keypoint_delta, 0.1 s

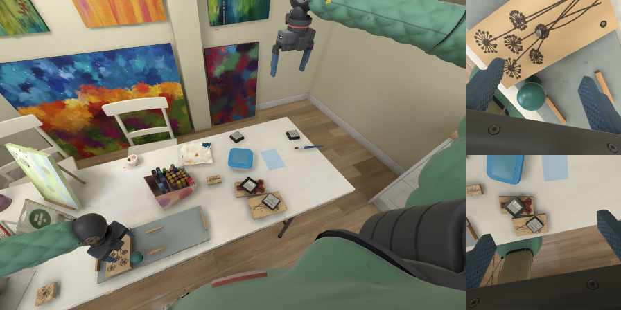R 199 283 649, 0 100 0, 94 0 35, 110. L -420 744 175, 0 100 0, 40 0 92, 81. Base. Camera 832, 0 76 65, 100 0 0

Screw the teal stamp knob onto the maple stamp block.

R500500500500500500500500500 L510500495483500501517500499 B500500500
